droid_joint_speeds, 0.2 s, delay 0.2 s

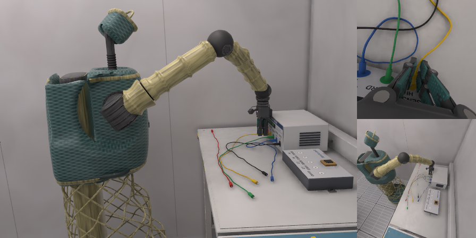R joints 123 1 34 82 -35 -53 53, 824 53 908, -1 0 -100, 16 99 0, 11. Torso joints 597. Base. Camera 110 -1640 1441, 14 96 -24, 99 -16 -5

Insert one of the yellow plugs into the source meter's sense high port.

[-0.04, 0.00, 0.00, -0.08, 0.01, -0.04, -0.04, 1.00, 0.000, 0.000, 0.000, 0.00]
